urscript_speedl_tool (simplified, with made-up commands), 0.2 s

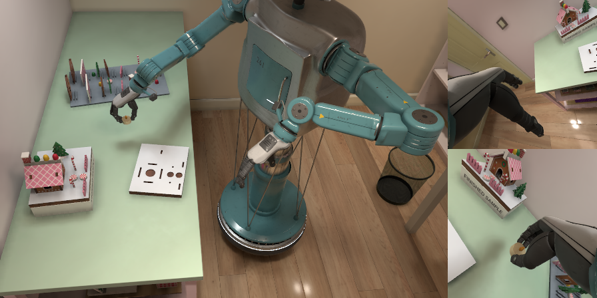R -315 1044 1110, 0 100 1, -97 0 -25, 28, tips 15 25 124, 21 68 125, 4 67 125. L 139 849 704, 0 100 0, 81 0 59, 96, tips 15 12 123, 21 -106 124, 4 -106 125. Base. Camera 1162, 4 73 68, 100 -6 0

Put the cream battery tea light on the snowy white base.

right: speedl(in_tool([0.000, 0.000, 0.000, 0.00, 0.00, 0.00]), a=5)
right: rq_move(221)
right: set_thumb([0.000, 0.000, 0.000])
right: set_index([0.000, 0.000, 0.000])
right: set_middle([0.000, 0.000, 0.000])
left: speedl(in_tool([0.000, 0.000, 0.000, 0.00, 0.00, 0.00]), a=5)
left: rq_move(0)
left: set_thumb([0.000, 0.000, 0.000])
left: set_index([0.000, 0.000, 0.000])
left: set_middle([0.000, 0.000, 0.000])
set_base([0.027, 0.078, 0.47])
